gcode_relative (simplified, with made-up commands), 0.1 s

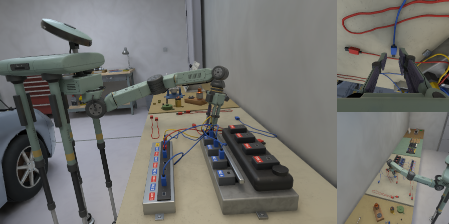R 852 43 64, -20 -19 -96, 69 -73 0, 31. Base. Camera 977 -1020 447, -29 91 -29, 96 28 -8

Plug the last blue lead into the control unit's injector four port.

G91 G1 X0.0 Y-0.1 Z-3.9
